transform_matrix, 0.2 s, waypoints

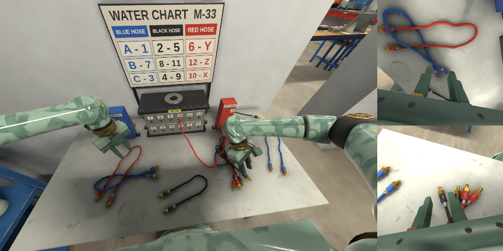R 323 -281 54, -47 -32 -82, -57 82 0, 32. L 421 214 132, -12 -14 -98, 76 -65 0, 32. Base. Camera 135 -9 581, 66 -8 -75, -12 -99 0
right matrix: -0.675 -0.569 -0.470 0.323 -0.470 0.822 -0.320 -0.281 0.569 0.005 -0.822 0.054; gripper: 0.032
left matrix: 0.637 0.761 -0.120 0.421 0.748 -0.648 -0.145 0.214 -0.188 0.003 -0.982 0.132; gripper: 0.032
base: 0.000 0.000 0.000

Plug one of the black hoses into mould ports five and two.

right matrix: -0.680 -0.626 -0.381 0.317 -0.551 0.780 -0.298 -0.286 0.484 0.007 -0.875 0.044; gripper: 0.023
left matrix: 0.643 0.757 -0.114 0.421 0.744 -0.653 -0.143 0.214 -0.182 0.007 -0.983 0.133
base: 0.001 0.000 0.001
